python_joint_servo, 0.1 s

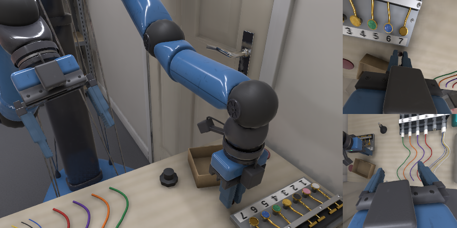R joints -12 20 130 0 -112 12, 557 -114 203, 59 13 -79, 4 -99 -13, 94. L joints -9 56 36 0 -95 2, 701 117 32, -5 1 -100, -12 -99 0, 14. Torso joints 590. Camera 916 -186 443, -70 50 -52, 58 81 0
right.servo_j([-0.209, 0.349, 2.260, 0.002, -1.956, 0.208])
right.gripper.move(0.094)
left.servo_j([-0.157, 0.974, 0.636, 0.001, -1.657, 0.039])
left.gripper.move(0.014)
torso.move(0.590)

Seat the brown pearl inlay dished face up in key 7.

right.servo_j([-0.209, 0.349, 2.259, 0.002, -1.955, 0.209])
left.servo_j([-0.155, 0.988, 0.679, -0.002, -1.666, 0.032])
left.gripper.move(0.011)
